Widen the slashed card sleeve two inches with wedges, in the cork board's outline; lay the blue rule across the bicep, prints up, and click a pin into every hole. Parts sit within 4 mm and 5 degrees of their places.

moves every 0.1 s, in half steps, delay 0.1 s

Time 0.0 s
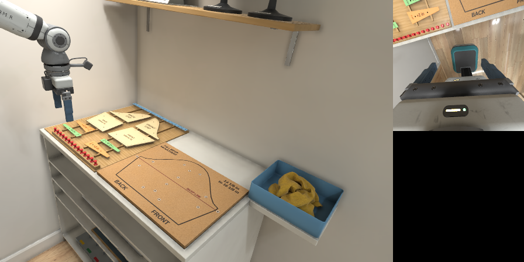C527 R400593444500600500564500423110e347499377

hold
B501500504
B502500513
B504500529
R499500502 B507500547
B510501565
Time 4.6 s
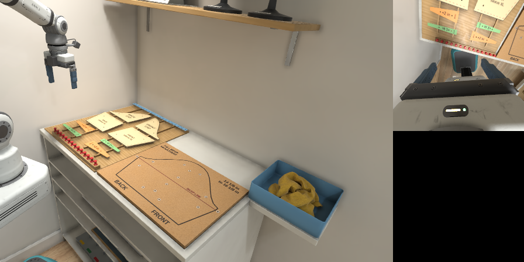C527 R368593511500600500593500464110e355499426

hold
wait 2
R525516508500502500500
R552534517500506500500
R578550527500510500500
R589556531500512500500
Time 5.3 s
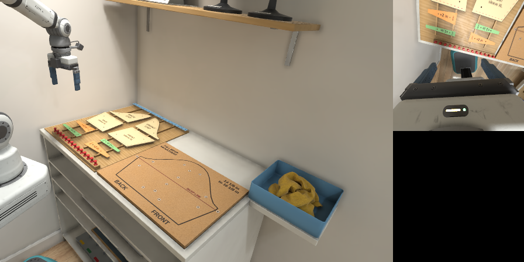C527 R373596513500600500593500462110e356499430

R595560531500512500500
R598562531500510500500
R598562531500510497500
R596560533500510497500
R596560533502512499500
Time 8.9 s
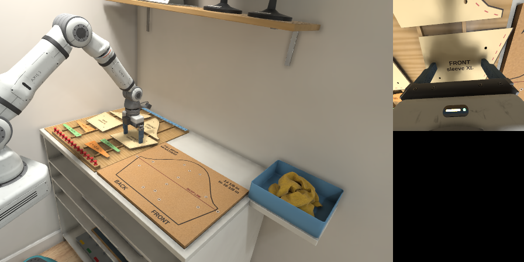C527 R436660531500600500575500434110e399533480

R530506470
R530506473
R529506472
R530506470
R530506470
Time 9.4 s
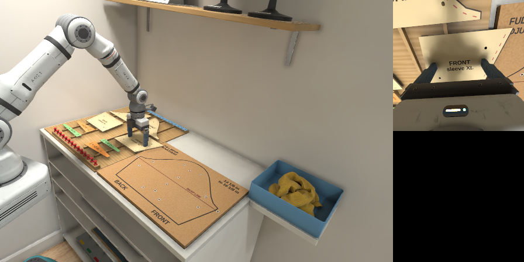C527 R443660525500600500575501434110e403533477

R531506472
R530506473
R530506470
R529506472
R530506470
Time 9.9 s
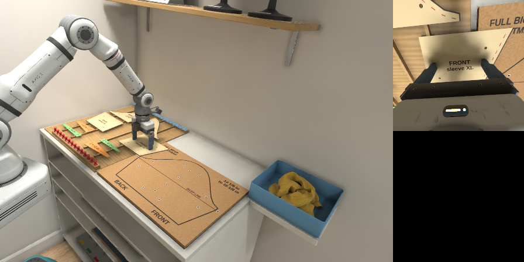C527 R450660519499600501575501434110e407533473

R530506473
R531506472
R530506470
R530506470
R530508470
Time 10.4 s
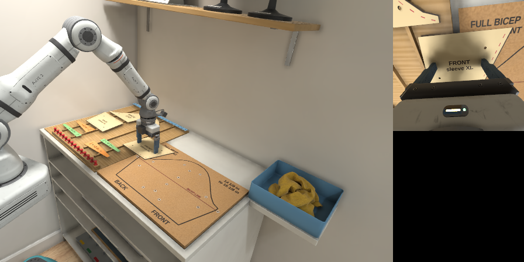C527 R457660513499600501575501434110e410534470

R530506473
R530504473
R530506470
R527506470
R526506469
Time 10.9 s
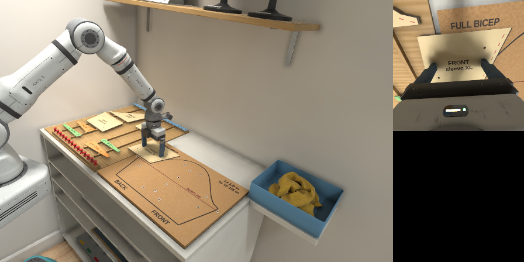C527 R464660506500600500575500434109e414534466

R525506467
R523506465
R519506464
R518506462
R515506462
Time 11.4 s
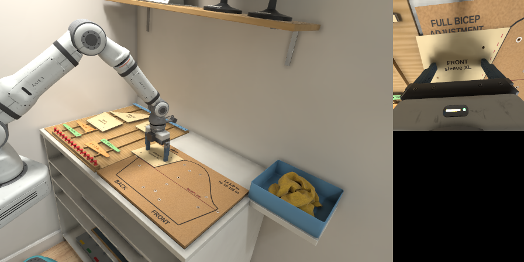C527 R470660499500600500575500434110e417534462

R515506462
R515506462
R514506463
R513506461
R514506460
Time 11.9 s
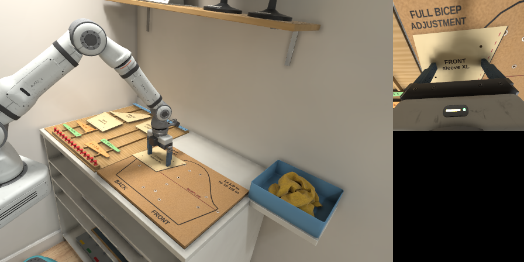C527 R473660490500600500575500434109e419534458

R514506460
R515506462
R514506463
R514506463
R513506461
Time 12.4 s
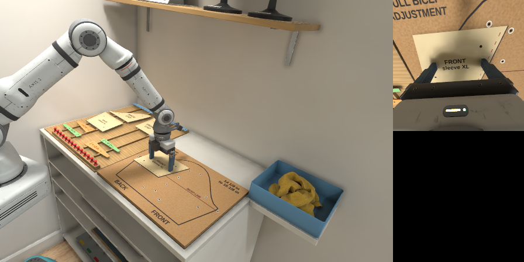C527 R477660481500600500575500434109e421533453

R514506460
R515506462
R515506462
R515506462
R515506462
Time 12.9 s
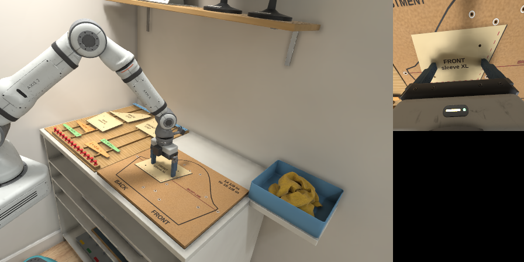C527 R480660473500600500575500434110e423533448

R515506462
R514506463
R513506461
R513506461
R515506462
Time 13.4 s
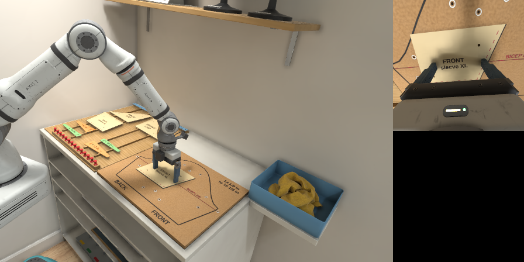C527 R484660464500600500575500434110e425533443

R515506462
R515506462
R515506462
R514506463
R514506463
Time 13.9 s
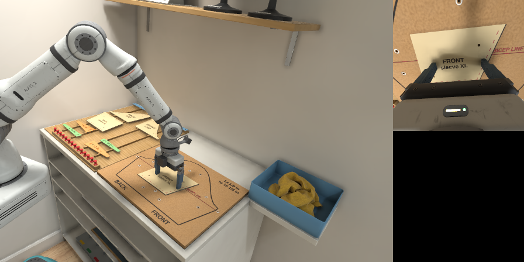C527 R487660455500600500575500434110e427533438

R514506463
R515506462
R515506462
R514506463
R514506463
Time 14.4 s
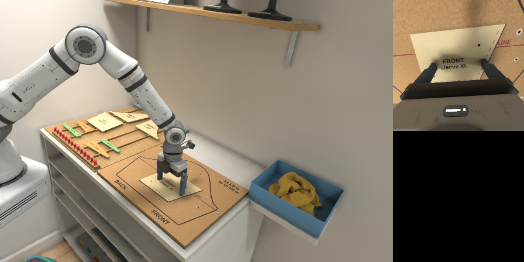C527 R491660446500600500575500434110e428534434

R514506463
R515506462
R515506462
R514506460
R514506460
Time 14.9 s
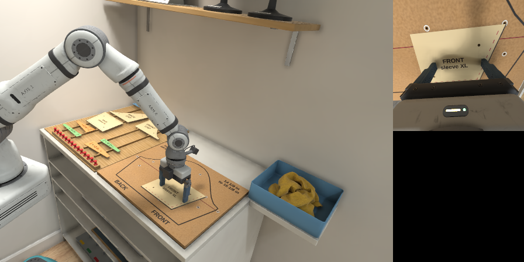C527 R494660438500600500575500434110e430535429

R514506463
R513506466
R510506477
hold
hold
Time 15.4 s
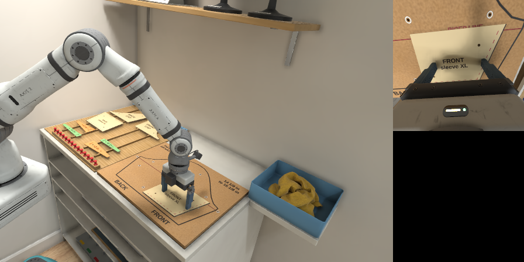C527 R497660431500600500575500434110e432536425

hold
R500506497
R507506489
R512508480
R517508473500502500500
R515508475
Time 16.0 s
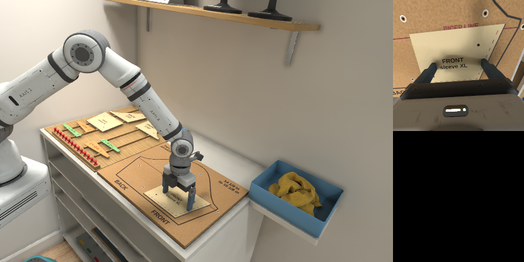C527 R498660428500600500575500434110e432537424

R512508477
R510508481
R510508484
R509508485
hold
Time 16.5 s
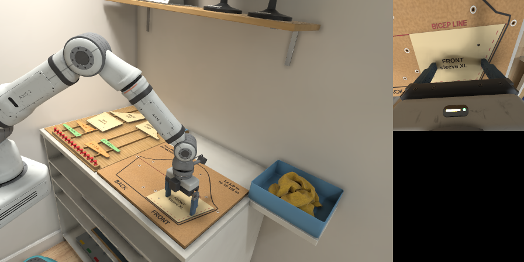C527 R501660424500600500575500434110e433538421

hold
hold
R502500499
R498488501
R495462507
R487438519
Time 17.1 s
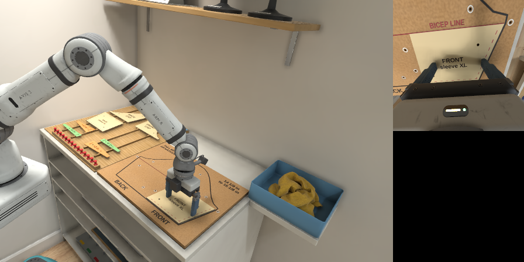C527 R501659423500600500575500434110e433538420

R468440544
R446460570
R433480588
R428492592
R429498594
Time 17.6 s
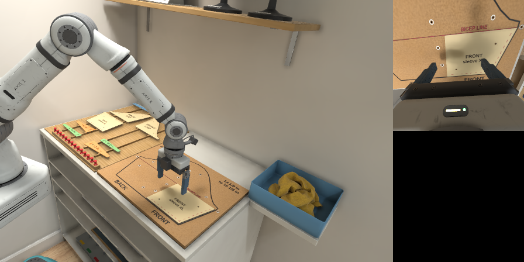C527 R490649438500600500575500434110e424527427

R429500594
R429500594
R428500592
R428500592
R428500592
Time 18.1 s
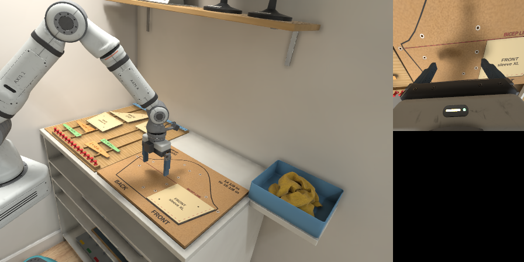C527 R472649461500600500575500434110e414521439

R429500594
R429500594
R429500594
R428500592
R428500592
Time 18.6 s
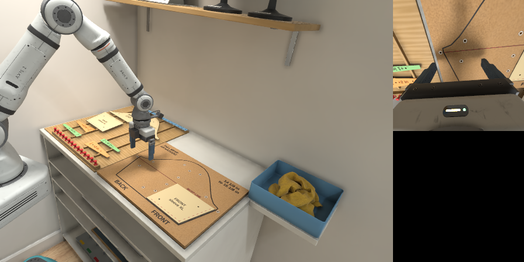C527 R454649485500600500575500434110e405519450

R429500594
R429500594
R429500594
R428500592
R428500592
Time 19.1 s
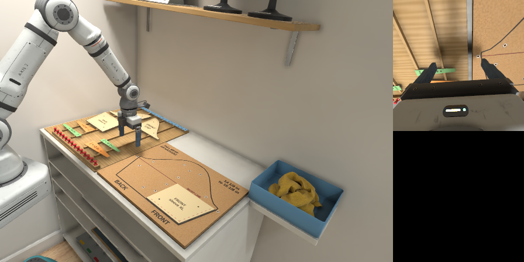C527 R436649508500600500575500434110e396519462

R431498592
R431498592
R428500592
R428500592
R429500594
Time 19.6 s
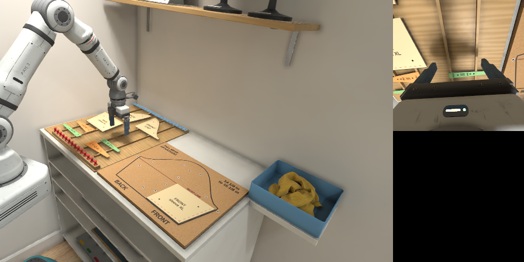C527 R418649531500600500575500434110e387522474

R429500594
R429500594
R428500592
R429500591
R429502591
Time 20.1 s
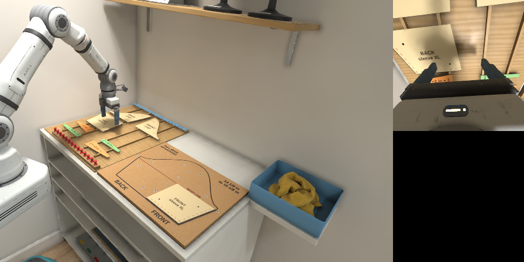C527 R400649554500600500575500434110e378529486

R434512587
R442526578
R460538553
R477542529
R492530509
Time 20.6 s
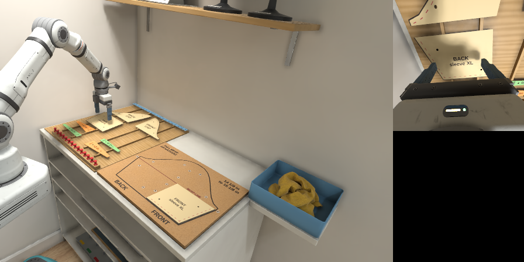C527 R386654572500600499575500434110e371540498

R497512503
hold
hold
hold
R500506500
R499514498
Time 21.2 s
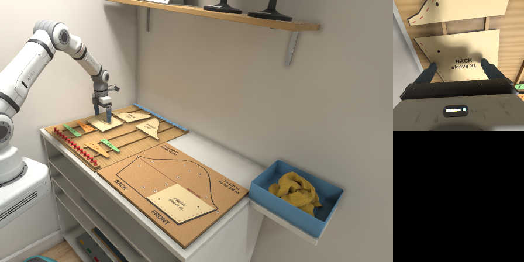C527 R385657573500600500575500434110e371542500

R497520497
R497518497500498500500
R499510498
hold
hold
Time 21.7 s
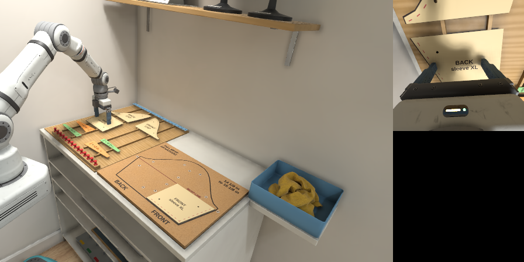C527 R385660573500600500575500434110e371544501

R505506493
R514506486
R525506477
R530508473499500498500
R531506472
R530506470
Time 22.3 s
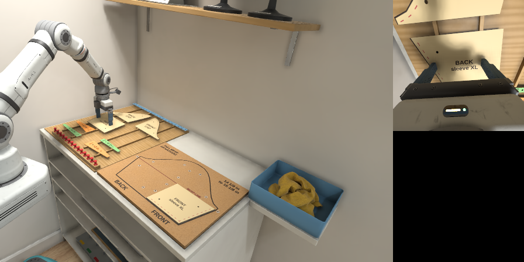C527 R389660570500600500575500434110e373542499

R531506472497500497500
R529506472
R530506470495500497500
R530506470
R531506472
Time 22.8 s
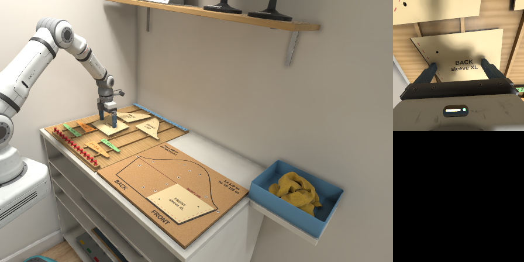C527 R396660563501600500575499434110e377539496

R531508472
R533506471
R530506470
R530506470
R529506472499500498500
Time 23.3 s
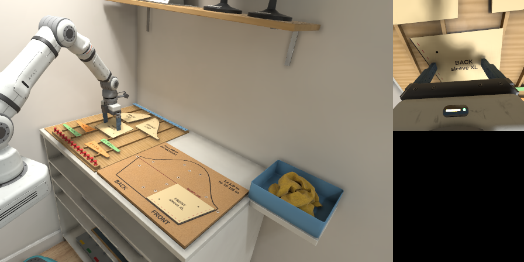C527 R403660557501600499575499434110e380537494

R531506472
R531506472
R530506470
R530506470
R530506470
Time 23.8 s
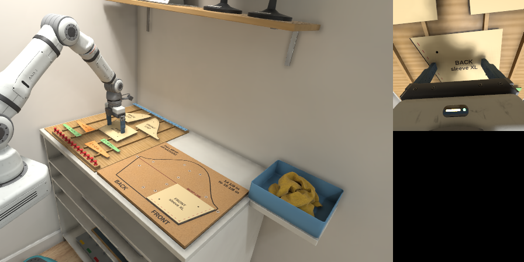C527 R410660551501600500575499434110e384535490

R531506472
R531506472
R530506473
R529506472497500500500
R529506472498500501500
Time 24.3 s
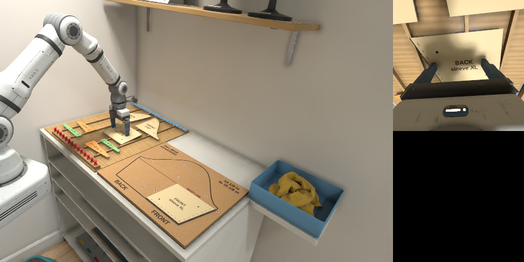C527 R417660545501600500575499434110e388534487

R529506472
R530506473500500500500
R530506473
R531506472
R529506472
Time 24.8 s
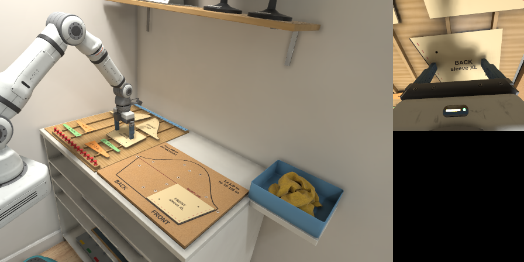C527 R424660539500600500575500434110e392533484

R529506472
R529506472
R531506472
R530506473
R530506473
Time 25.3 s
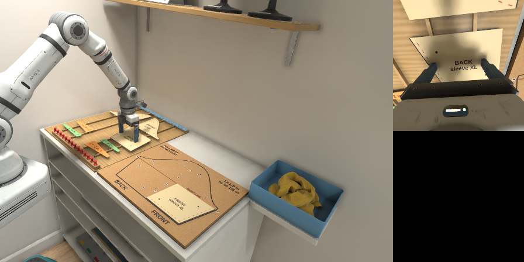C527 R431660533500600500575500434110e396532481

R529506472
R529506472
R529506472
R530506473
R531506472
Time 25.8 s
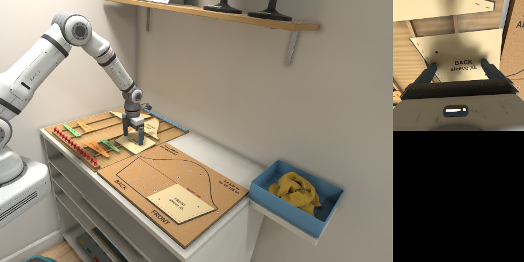C527 R437660527500600500575500434110e400532477

R531506472
R529506472
R529506472
R530506473
R530506473
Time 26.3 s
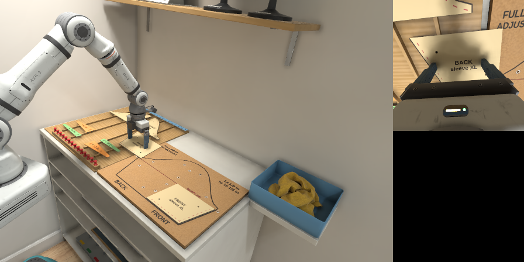C527 R444660520500600501575501434110e404532474

R530506473
R529506472
R531506472
R531506472
R531506472
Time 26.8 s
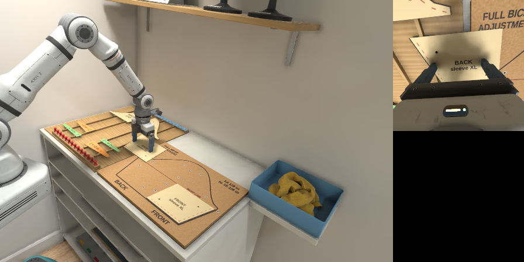C527 R451660515499600501575501434110e408532470

R529506472
R529506472
R529506472
R530504473
R529504472
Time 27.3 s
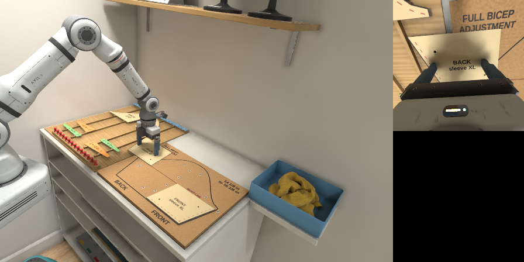C527 R458660508500600500575500434110e411533467

R527506470
R522506467
R518506465
R513506461
R507506461
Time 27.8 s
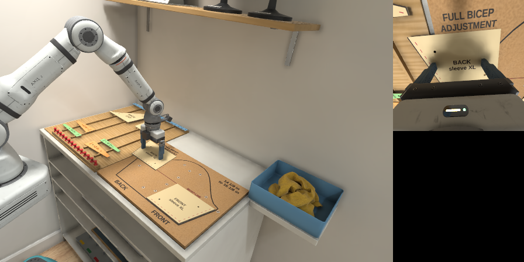C527 R464660501500600500575500434110e414533463

R498506460
R494506458
R491506461
R490506459
R490506459
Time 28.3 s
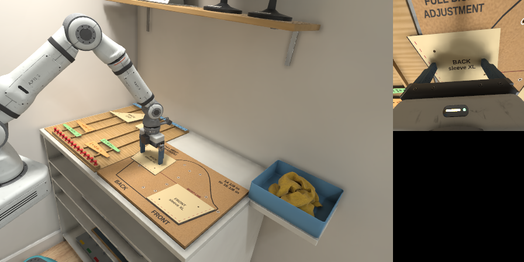C527 R464660492500600501575500434110e415530459

R490506459
R490506462
R492506468
hold
hold
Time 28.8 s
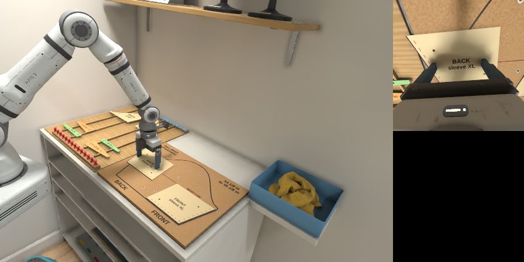C527 R462660484500600501575500434110e414527454

hold
R498506494
R495508484
R493508472
R491508464
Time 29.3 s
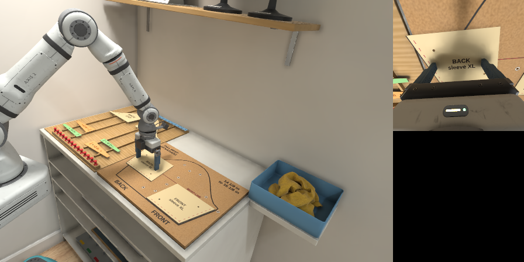C527 R462660482500600501575500434110e414527453

R491508461
R491508461
R491508461
R491508461
R493508462
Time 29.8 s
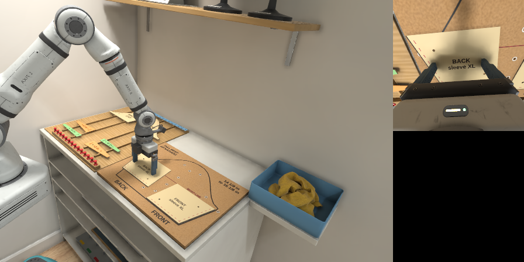C527 R460660473500600501575500434110e414525449

R491508461
R493508462
R492508465
R493508469
R493508475
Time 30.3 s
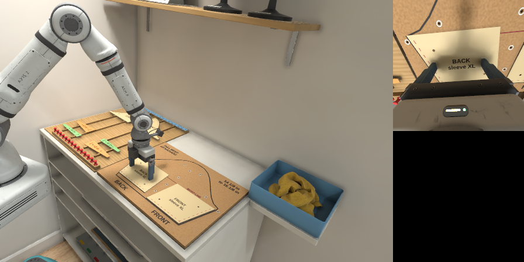C527 R459660465500600501575500434110e414523445

R494506479
R496506485
hold
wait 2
R499498498
R500486500
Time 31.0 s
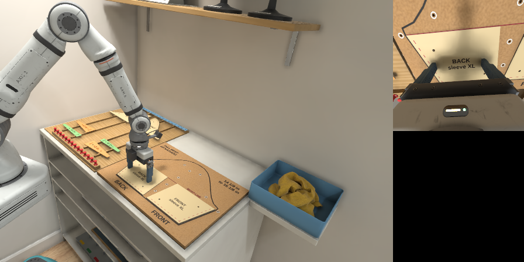C527 R458660462500600500575500434110e414522443

R497462505500508500500
R490444513500518500460
R468446534500530500460
R449460554500536500460
R430480572500538500460
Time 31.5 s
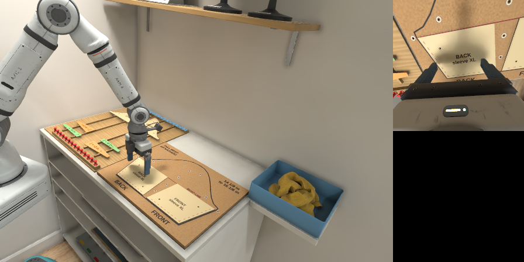C527 R455652464500600500567500426103e406517442

R424492577500536500460
R419500581500536500466
R420500583500536500500
R418500582501536502500
R419500581501538502500
